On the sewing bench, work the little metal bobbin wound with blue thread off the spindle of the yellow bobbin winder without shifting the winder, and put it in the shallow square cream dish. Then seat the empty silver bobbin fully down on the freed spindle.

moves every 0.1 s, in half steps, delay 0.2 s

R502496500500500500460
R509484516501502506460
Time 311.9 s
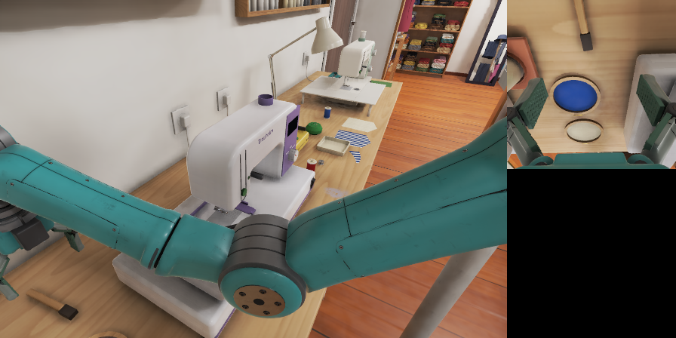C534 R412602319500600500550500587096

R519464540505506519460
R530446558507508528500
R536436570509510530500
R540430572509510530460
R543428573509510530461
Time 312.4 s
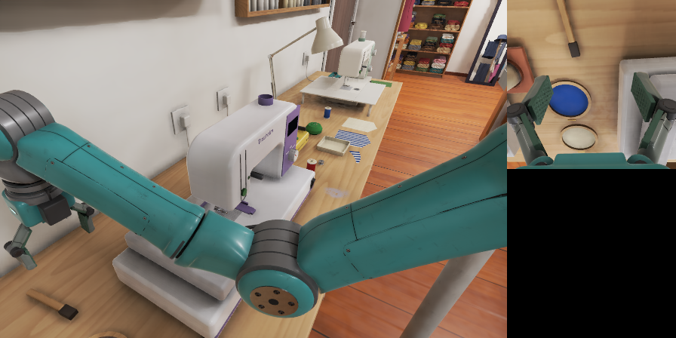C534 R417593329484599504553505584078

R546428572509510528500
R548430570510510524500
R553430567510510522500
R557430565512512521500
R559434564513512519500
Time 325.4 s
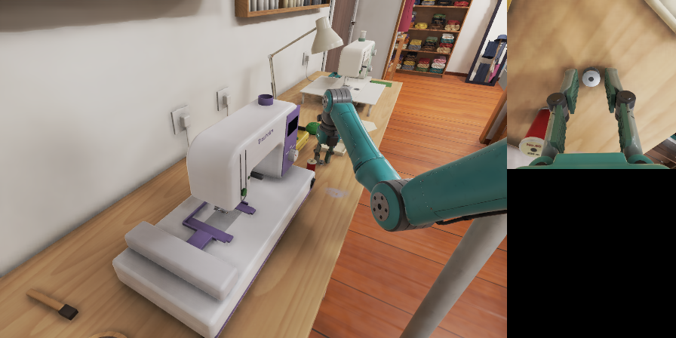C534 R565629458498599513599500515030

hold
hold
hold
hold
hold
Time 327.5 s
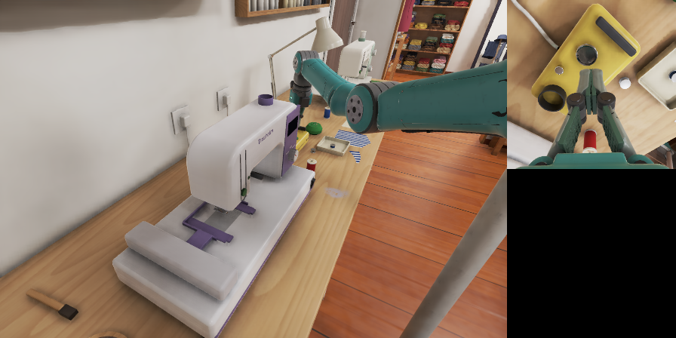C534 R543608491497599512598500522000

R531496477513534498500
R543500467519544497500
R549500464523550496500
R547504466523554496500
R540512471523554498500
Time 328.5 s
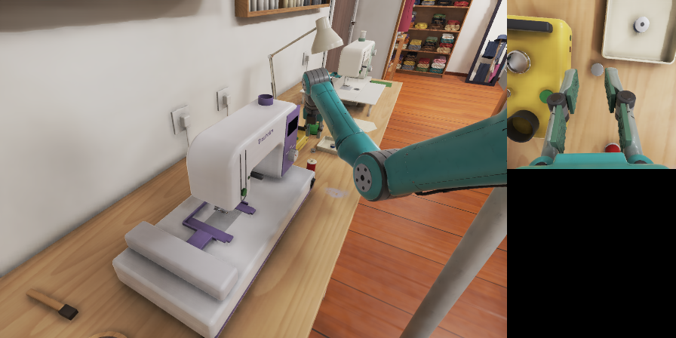C534 R560615480516592535591500458030

hold
hold
hold
R500512498
R500526498
R502530498
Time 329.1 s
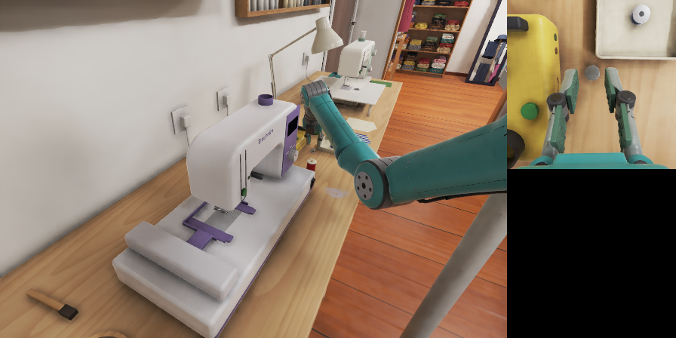C534 R561622479519591536588500453030

R502528498
R502516498
hold
hold
hold
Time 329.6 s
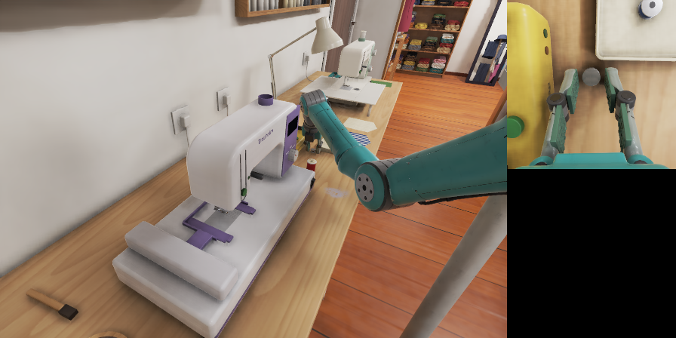C534 R561630479519591536588500453030

R500498498502500500470
hold
R500496498500500500500
hold
hold
hold
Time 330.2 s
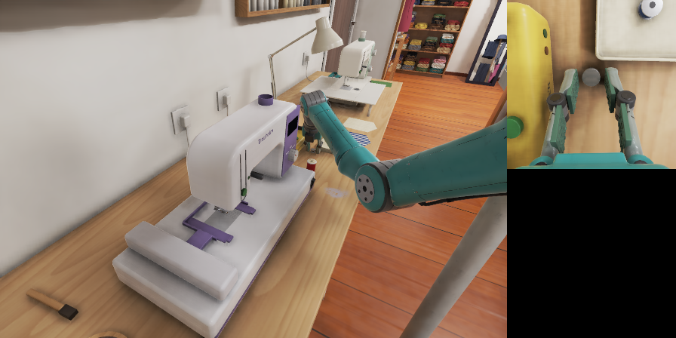C534 R561630479519591536588500453030

hold
hold
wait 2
R499480494493504505500
R498464491484510509500
R496470487474516518500
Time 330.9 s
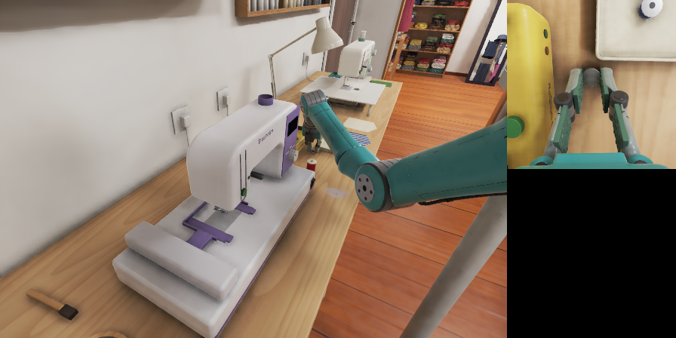C534 R561630479519591536588500453019

R495486481465522524500
R496492479460524529500
R496492479462524532500
R498492479463526534500
R498494477465526536500
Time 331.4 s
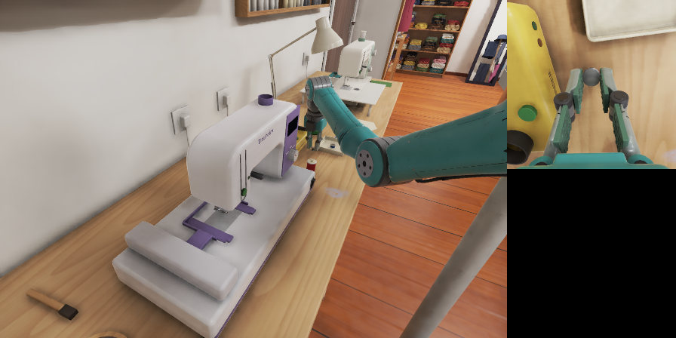C534 R559625475505599509579501439019

R498496477466524539500
R498496477468524539500
R498496475472524542500
R499498473474524542500
R499498473476524544500
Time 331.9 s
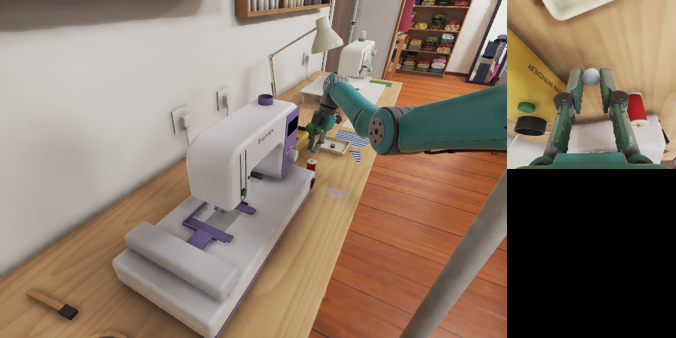C534 R558625470471593479562502422019

R498500475478524545500
R498508477483520538500
R499514484487514528500
R500518490493508515500
R503514496
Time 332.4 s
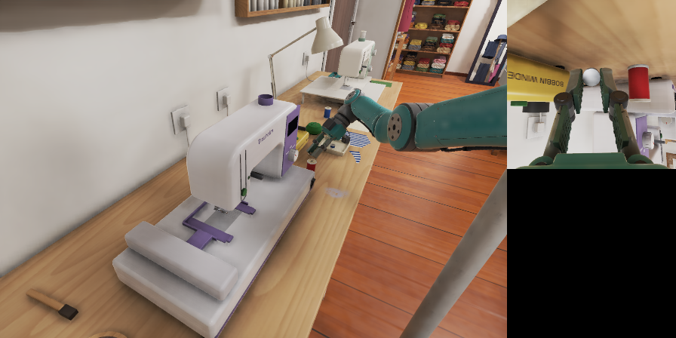C534 R557626463434569471543504410019

R500508498
hold
R500498498
R501498496
hold
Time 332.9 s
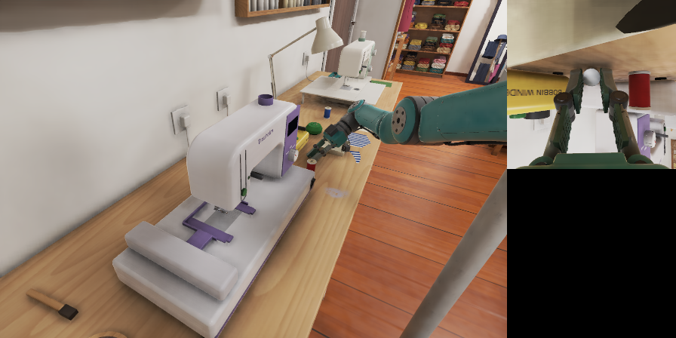C534 R557629463428563471540504408019

hold
R500496498500500500511
hold
hold
hold
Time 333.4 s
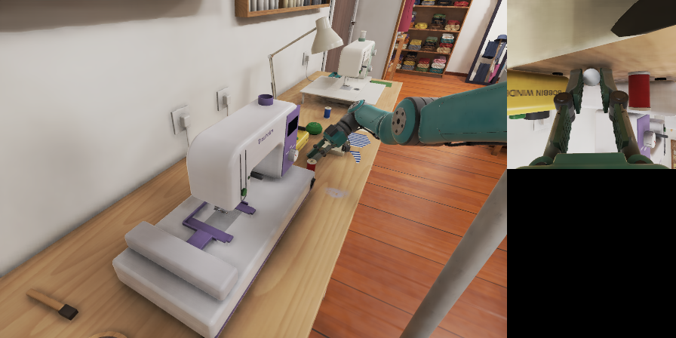C534 R558630463428564471540503408019

hold
hold
hold
hold
R499496496506500489500
R497496495511502476500
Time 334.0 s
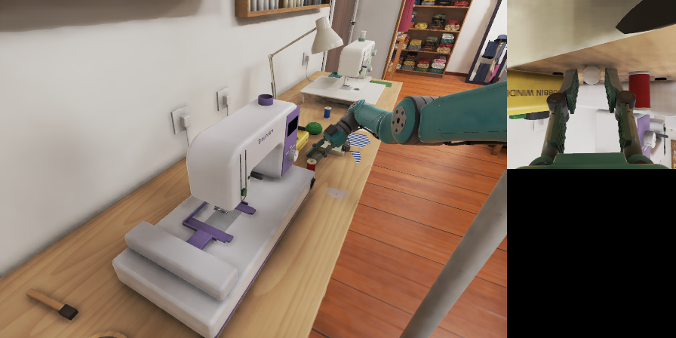C534 R557630463428564471540503408030

R495496495514502466500
R494494497517502461500
R495496495518502457500
R495498495519502455500
R494498497519502455500
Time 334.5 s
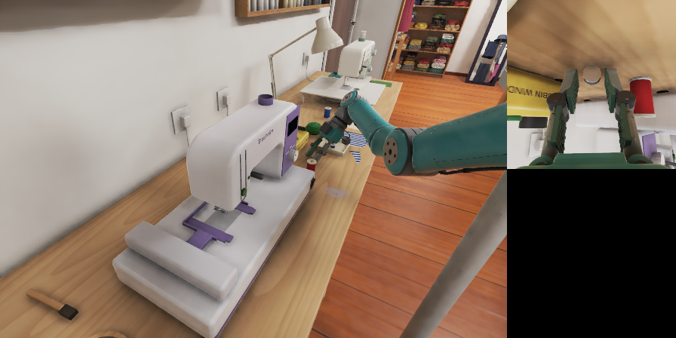C534 R557629462446582480539504408030

R495500495519500455500
R495500495519500455500
R495500495519502455500
R495500495517502461500
R496500497514500470500
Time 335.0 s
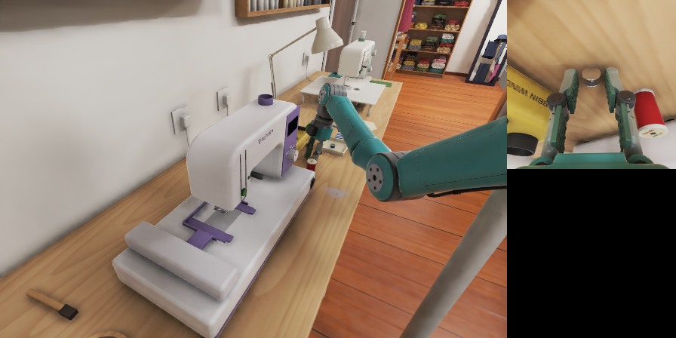C534 R555629462485599498540504408030

R498500498507500483500
hold
R500498498500500498500
hold
R500496500500500500470
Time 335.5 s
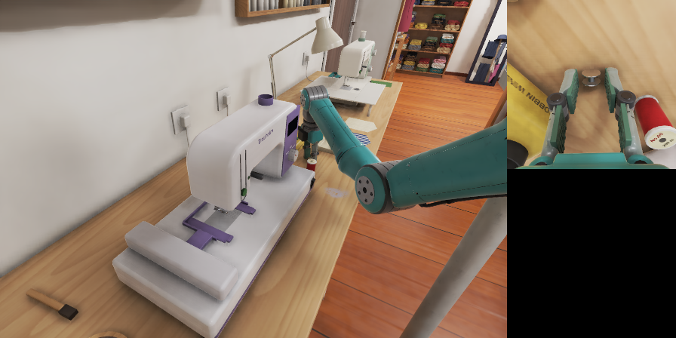C534 R554630461508599508540504408030

hold
hold
R501498496
hold
hold
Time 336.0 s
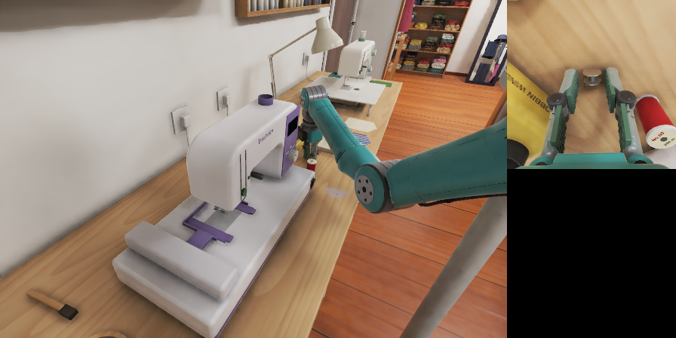C534 R554630462509599508540504408030

hold
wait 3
R500498500
hold
hold
R502492498493500515500
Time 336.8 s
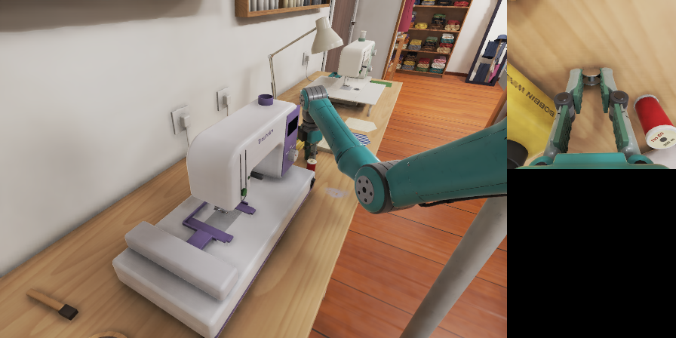C534 R554630461509599508540504408019

R504488499486498530500
R506488499482498543500
R504492499480498551500
R506494501478498553500
R506496499478498553500
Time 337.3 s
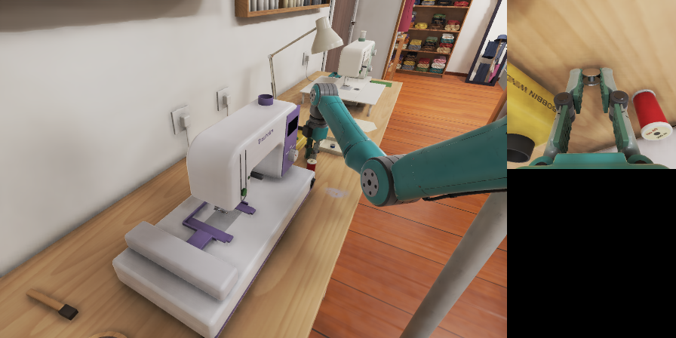C534 R555629462489599499540503408019

R506496499478498555500
R506498501478500553500
R506498501481500547500
R504498499485498540500
R504500499489500528500
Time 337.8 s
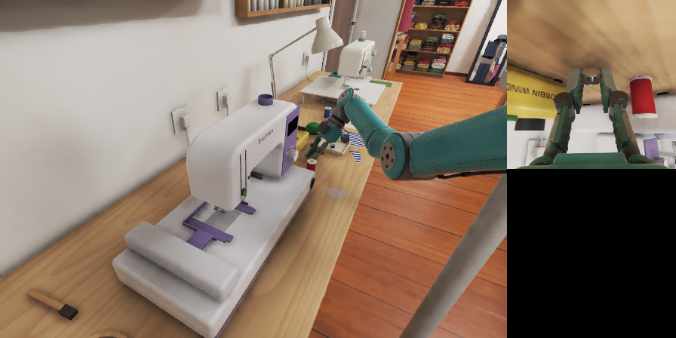C534 R556629462444580478540503408019

R502502498495500515500
R502504498499500506500
hold
hold
R500498498500500498511
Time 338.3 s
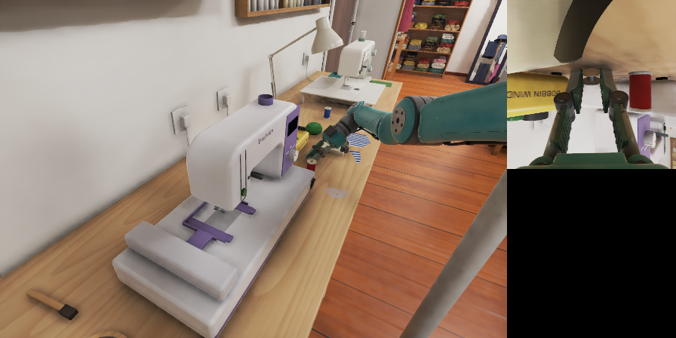C534 R556630462427562471540504408019

hold
hold
hold
hold
R501498496
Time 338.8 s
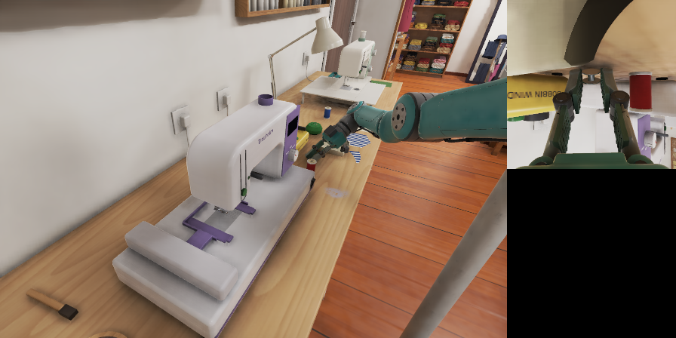C534 R556630462427562471540503408025

hold
hold
R499478496504494499500
R499460496511486494500
R499468496525472486500
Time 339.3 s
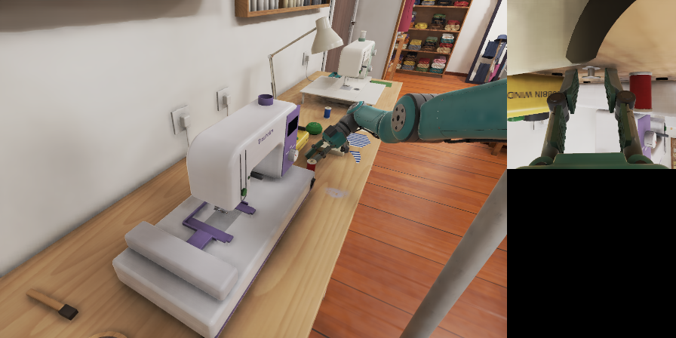C534 R557630462428563471540504409030

R499484496534458482500
R499492496536452480500
R501492496537452478500
R499490496537454478500
R499492496537454478500
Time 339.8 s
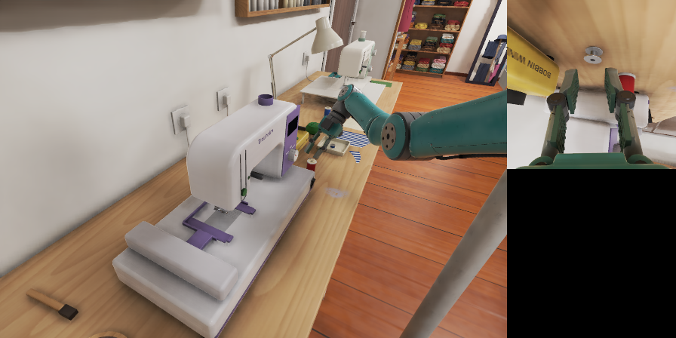C534 R556624462449580470570518431030

R498492498537454478500
R498492498537454478500
R498492498539452479500
R498492498537452478500
R498492498537456478500
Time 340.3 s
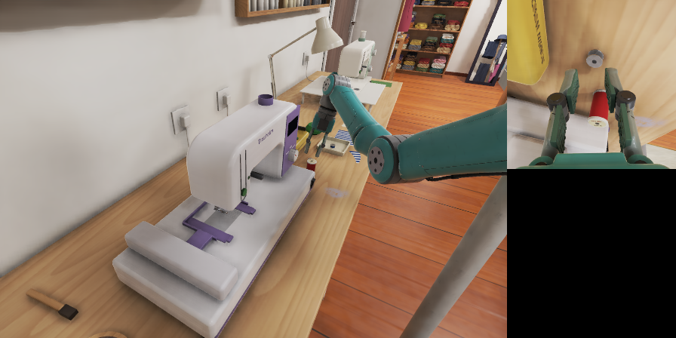C534 R556623462478597486595518476030

R498492500534458480500
R498492500527466485500
R498494500518478489500
R500496498509490494500
hold
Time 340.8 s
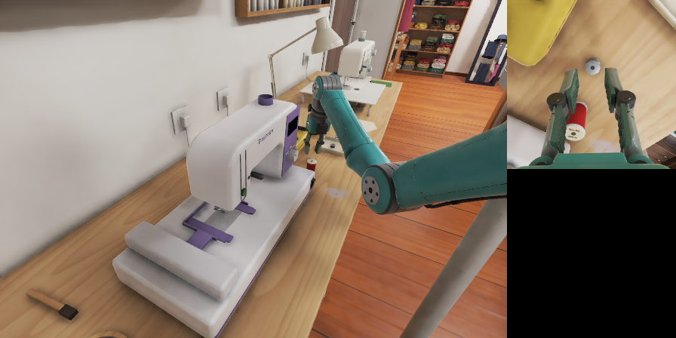C534 R555621462496599511599502517030

hold
hold
R500516498
R500534498
R502536498
R502528498
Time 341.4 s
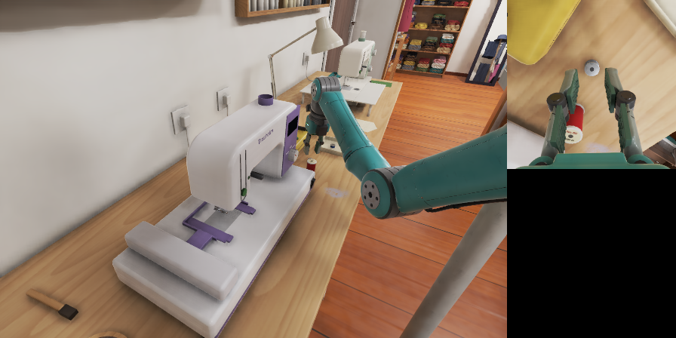C534 R555623462498599514598500520030

R500516498
hold
hold
hold
R500496498500500500470
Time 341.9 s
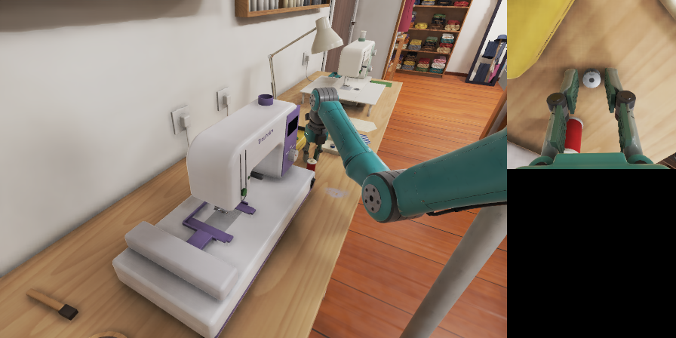C534 R555630462498599514598500520030

hold
hold
hold
hold
hold
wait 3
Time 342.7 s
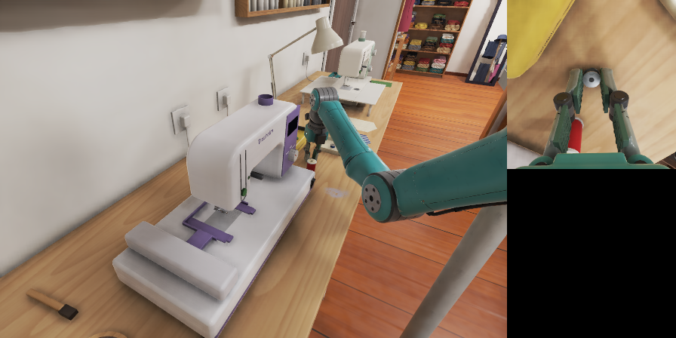C534 R555629462498599514598500520019

hold
R502470498
R500438498
R500418502
R496414511
R485430536500498500500
R472454562
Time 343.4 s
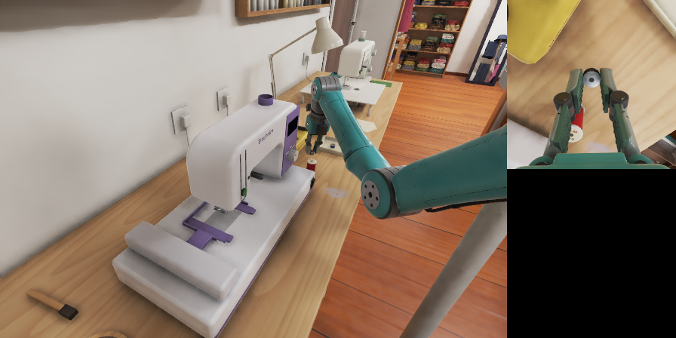C534 R555618462497599514598500520019

R467476577500498500500
R467490581
R467496579502496500500
R468496573
R475502560
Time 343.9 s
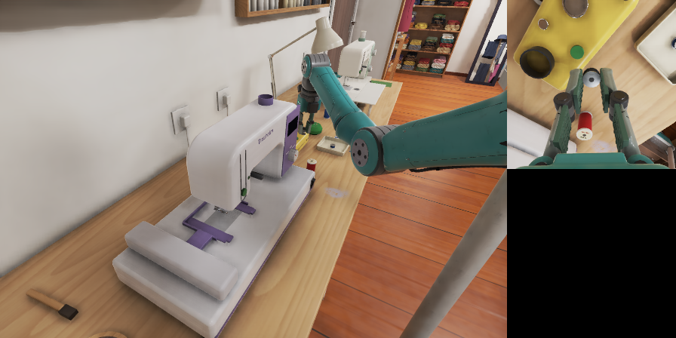C534 R548608479498599513598500521019

R481510545
R489510526
hold
R500498498502498500500
hold
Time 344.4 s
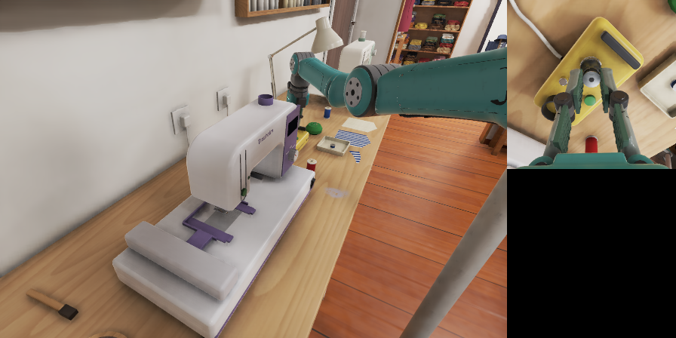C534 R541610494497599513597500523019

hold
R500504498
R500516498
R501516496
R501510496
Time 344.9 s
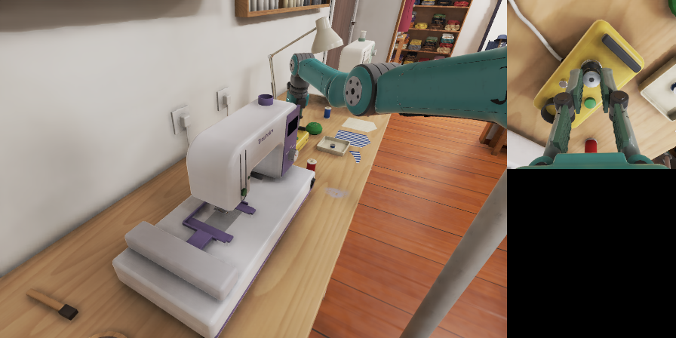C534 R541611494497599514597499524019

R500508498
R500506498
R500502498
hold
hold
